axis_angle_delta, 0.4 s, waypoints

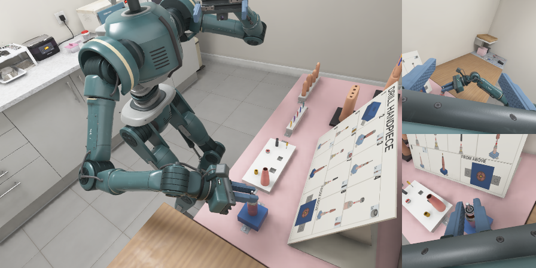R 533 -322 921, 68 48 -56, 58 -82 1, 17. L 369 -68 1273, 34 -94 -7, -94 -35 6, 110. Base. Camera 661 -654 1471, -44 60 -67, 87 46 -16

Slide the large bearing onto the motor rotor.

right position: -0.1 -0.1 -3.3; rotation: -0.54 0.84 0.00 2.1; gripper: 0.0
left position: 0.2 -0.1 0.0; rotation: 0.33 0.94 -0.03 0.1
base: 0.0 0.0 0.0
